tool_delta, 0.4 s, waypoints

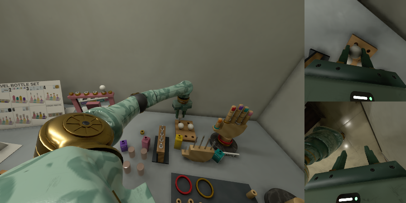R 416 421 -273, -1 100 0, 89 1 -46, 54. L 185 486 548, 1 100 0, 98 -1 18, 34. Base. Head 58 34. Camera 564, 0 56 83, 100 0 0

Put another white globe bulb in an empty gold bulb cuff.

R500500500 L543371421501499457466 B500500500 E499500
